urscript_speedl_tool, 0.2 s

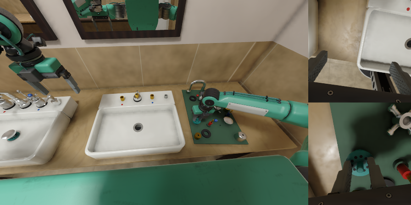R 279 581 341, 0 100 0, 100 0 8, 28. L -361 278 288, 0 100 0, 100 1 8, 110. Base. Camera 629, 0 77 64, 100 0 0

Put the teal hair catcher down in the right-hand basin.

speedl(in_tool([0.000, 0.000, 0.000, 0.00, 0.00, 0.00]), a=5) # right
rq_move(255) # right
speedl(in_tool([0.000, 0.000, 0.000, 0.00, 0.00, 0.00]), a=5) # left
rq_move(0) # left
set_base([0.000, 0.000, 0.00])
